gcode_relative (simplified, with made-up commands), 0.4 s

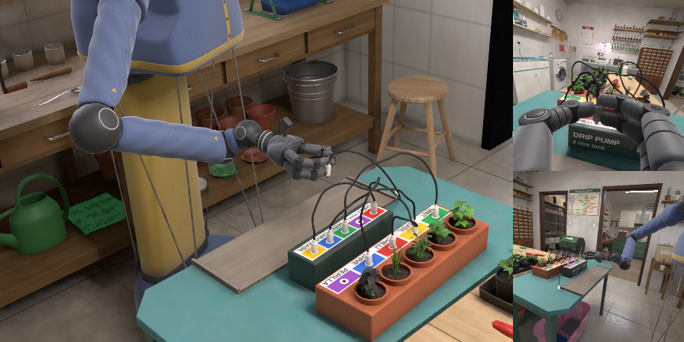R 726 -355 975, 99 -15 -9, -14 -99 7, 3, tips 0 -15 160, 15 8 162, -15 13 161. Base. Camera 1500 -1843 1878, -49 73 -47, 85 52 -7

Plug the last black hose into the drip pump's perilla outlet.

G91 G1 X20.9 Y-12.3 Z-31.6 A2.7 B-2.1 C-5.1 S0.0
